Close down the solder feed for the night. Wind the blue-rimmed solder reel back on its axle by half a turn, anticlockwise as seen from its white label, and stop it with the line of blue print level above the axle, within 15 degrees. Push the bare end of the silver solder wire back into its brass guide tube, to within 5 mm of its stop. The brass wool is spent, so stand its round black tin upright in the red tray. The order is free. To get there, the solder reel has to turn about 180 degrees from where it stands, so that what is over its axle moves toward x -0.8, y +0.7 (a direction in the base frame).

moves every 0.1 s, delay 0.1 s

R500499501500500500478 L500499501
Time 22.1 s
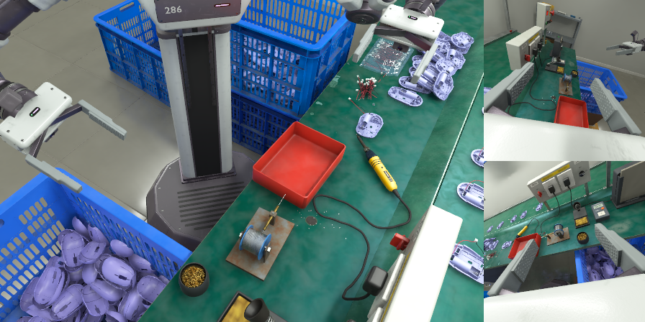C550 R443619350583540462453516413104e349617420 L566607399446519418416499555104e584628504

R503505499501502502500
R509514495503505505500
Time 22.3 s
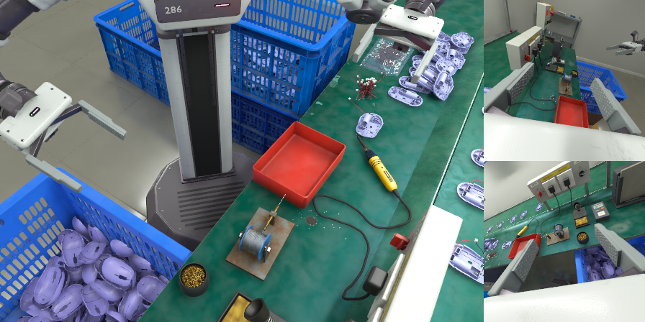C550 R444619350583541461452516414096e350617419 L566607399446519418416499555104e584628504

R517525490505509508500
R523533486507512511500
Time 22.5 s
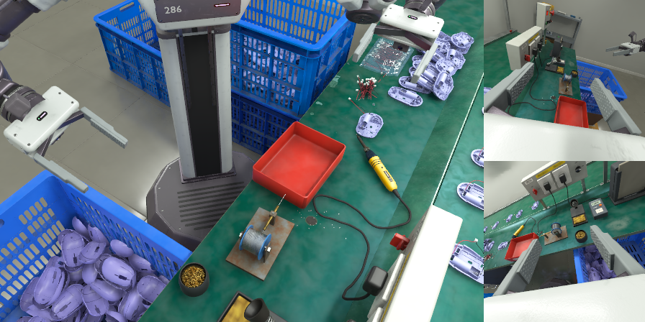C550 R447624348578546458446516417082e352617415 L566607399446519418416499555104e584628504

R526539485508513513500
R527539485508513513500e533502451
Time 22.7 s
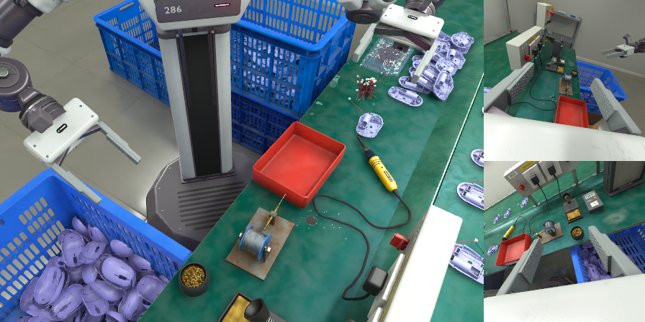C550 R452632345570555455438516423082e358619406 L566607399446519418416499555104e584628504

R527540486508514514500e535494448
R525540486508515514500e538487446
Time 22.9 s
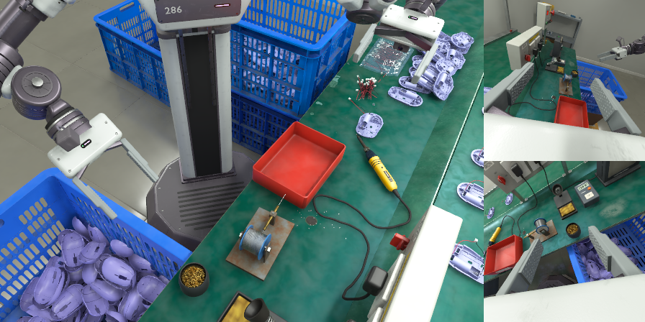C550 R458640342560564452430514430082e364619396 L566607399446519418416499555104e585628504

R525539486508514514500e545483446
R525539486508514514500e552481447 L499500501
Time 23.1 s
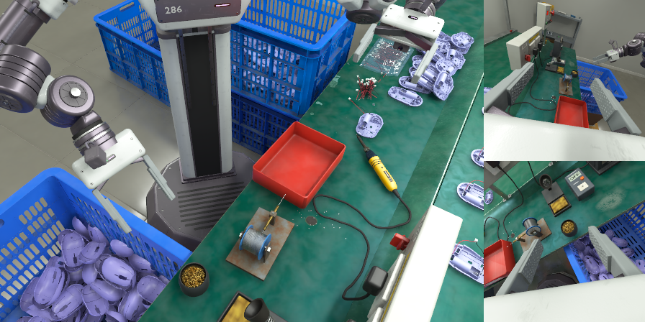C550 R463648339549572451422511438082e373616386 L566607399446519418416499555104e584628504

R523536487508513513500e555480453
R521533490507512512500e554480460
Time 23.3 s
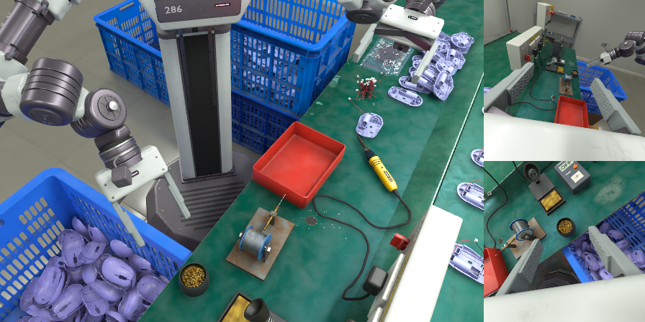C550 R468656336538578451416507446082e384612376 L566607399446519418416499555104e584628504

R516526492506510510500e547482470
R511518495504507507500e534482479
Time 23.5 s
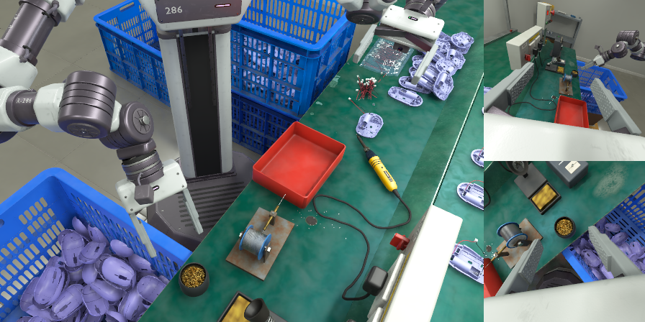C550 R472662333528583452412502453082e393608370 L566607399446519418416499555104e584628504

R506511498503504504500e522488488
R502504500501502502500
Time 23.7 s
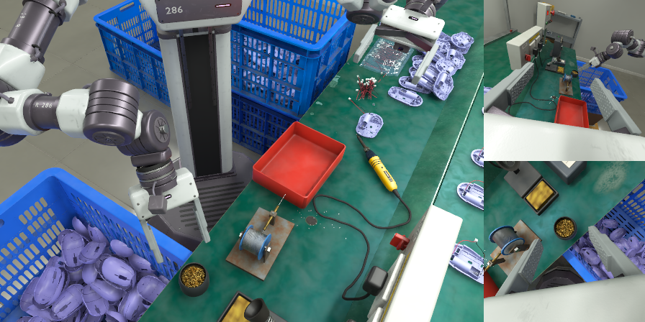C550 R474665333524585452410500456082e398605367 L566607399446519418416499555104e584628504

hold
hold
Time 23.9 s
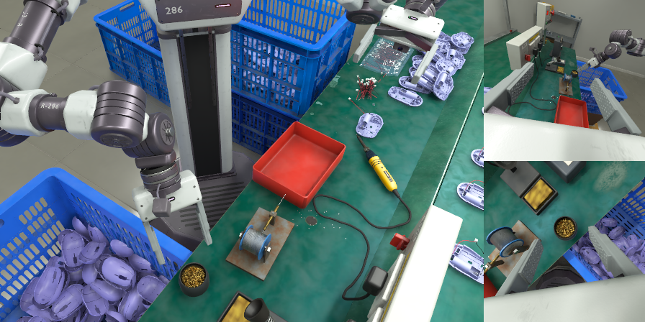C550 R474665333523585452410500457082e399605366 L566607399446519418416499555104e584629504

R499500501
hold
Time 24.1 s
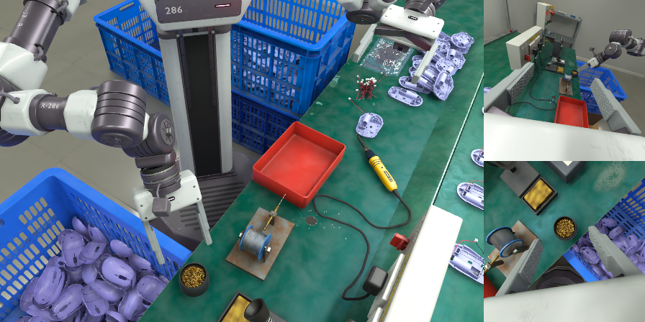C550 R474665333523585452410500456082e399605366 L566607399446519418416499555104e584629504

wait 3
R498498501
hold
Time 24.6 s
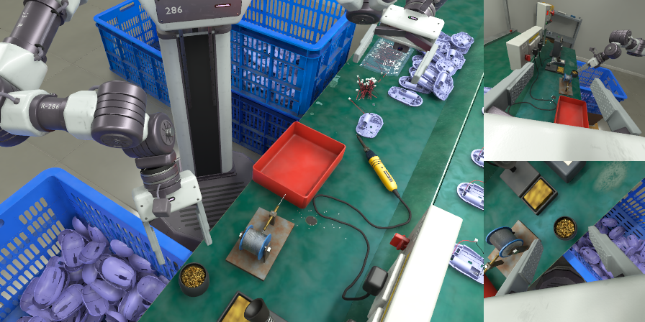C550 R474665333523585452410500456082e399605366 L566607399446519418416499555104e584628504

hold
hold
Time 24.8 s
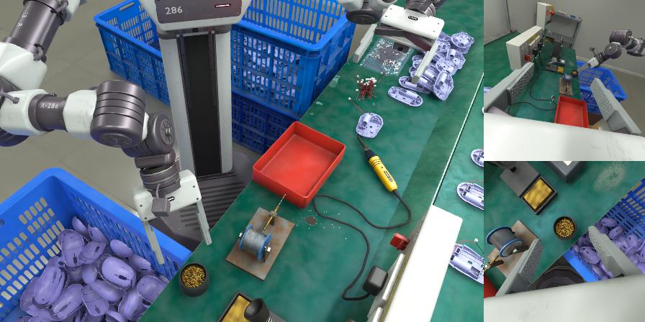C550 R474665333523585452410500456082e399605366 L566607399446519418416499555104e584628504

R500509499500500500493e499501501
R502519496e499503502
